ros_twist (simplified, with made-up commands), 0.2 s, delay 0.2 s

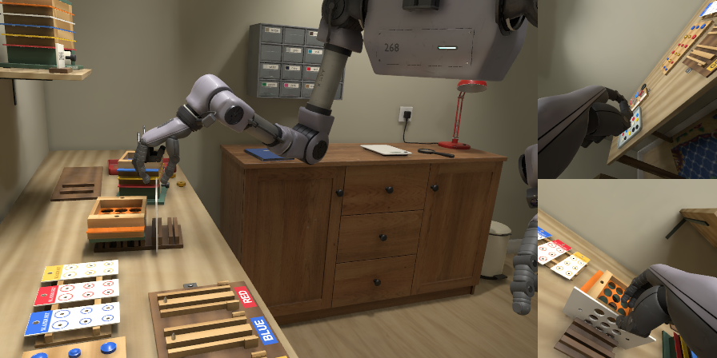R 475 -377 147, 9 -5 -99, 86 -50 10, 22, tips 15 28 124, 22 65 125, 5 65 125, -11 40 66, -27 38 60. L 472 387 185, 43 30 -85, -90 25 -36, 0, tips 32 -78 94, 26 -110 121, 5 -40 64, -11 -38 59, -27 -36 54. Base. Camera 931 440 396, -68 -69 -26, -72 69 5

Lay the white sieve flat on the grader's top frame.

right_twist: {linear: {x: -0.003, y: 0.001, z: -0.068}, angular: {x: 0.02, y: -0.01, z: 0.00}}
right_gripper: {position: 0.022}
right_thumb: {thumb_x: 0.000, thumb_y: 0.000, thumb_z: 0.000}
right_index: {index_x: 0.000, index_y: 0.000, index_z: 0.000}
right_middle: {middle_x: 0.000, middle_y: 0.000, middle_z: 0.000}
right_ring: {ring_x: 0.000, ring_y: 0.000, ring_z: 0.000}
right_little: {little_x: 0.000, little_y: 0.000, little_z: 0.000}
left_twist: {linear: {x: 0.000, y: 0.000, z: 0.000}, angular: {x: 0.00, y: 0.00, z: 0.00}}
left_gripper: {position: 0.000}
left_thumb: {thumb_x: 0.000, thumb_y: 0.000, thumb_z: 0.000}
left_index: {index_x: 0.000, index_y: 0.000, index_z: 0.000}
left_middle: {middle_x: 0.000, middle_y: 0.000, middle_z: 0.000}
left_ring: {ring_x: 0.000, ring_y: 0.000, ring_z: 0.000}
left_little: {little_x: 0.000, little_y: 0.000, little_z: 0.000}
cmd_vel: {linear: {x: 0.000, y: 0.000}, angular: {z: 0.00}}
